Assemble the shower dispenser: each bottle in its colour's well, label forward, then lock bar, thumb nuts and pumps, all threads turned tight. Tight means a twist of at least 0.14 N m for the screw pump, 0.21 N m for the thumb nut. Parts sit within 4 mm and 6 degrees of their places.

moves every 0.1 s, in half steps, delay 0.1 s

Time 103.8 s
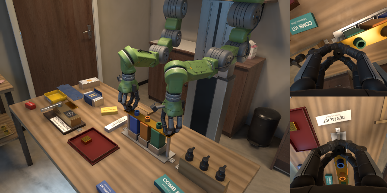C528 R484634470500600500584500555000t519495646i518506646m482510646r482490646e522586535 L529634424500600500477500597000t520504646i518492646m482496645r482506645e585573477

R500498500499612501500 L499496501500614500500r500486493
R500496500499612501500 L500496503500614500500
R500496500500612500500 L500496503500614500500
R499496501500614500500 L500496503500616500500
R499496501500614500500 L500496503500616500500
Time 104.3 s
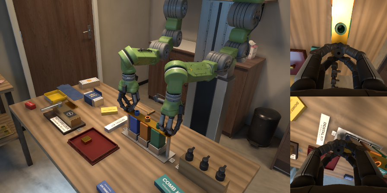C528 R484634470500600501589500454000t519496646i518507646m482510647r482490646e522582536 L529634424500600500575500567000t520504646i518492646m482496645r482505645e585578477

R499496501499612501500 L500496503500614500500
R499496501499612501500 L500496503500614500500
R497496503500612500500 L500496503500614500500
R497496503500612500500 L500496503499614499500
R497496503500612500500 L501496501497616500500
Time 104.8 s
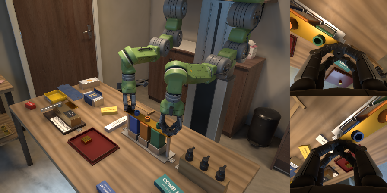C528 R484634469501600501504501400000t519495646i518507646m482509647r482490646e523576536 L529634424500600501594500466000t520504646i518492646m482497645r482505645e585582477

R497496503499612501500 L501496501499614501500
R499496504499614501500 L501496501500614500500
R499496504500614500500 L501496501500614500500
R499496504500612500500 L501496501500614500500
R499496504500612500500 L501496501499614501500
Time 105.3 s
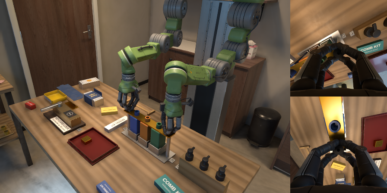C528 R484634469501600500415500447000t519495646i518506646m482509647r482490646e523571537 L529634424500600501515501401000t520502645i518493646m482497645r482505645e584585476

R499496504500612500500 L501496501499614501500
R501496504500612500500 L501496501500614500500
R501496504500612500500 L501496501500614500500
R501496504500612500500 L501496501499616501500
R501496504500610500500 L501494501499612501500
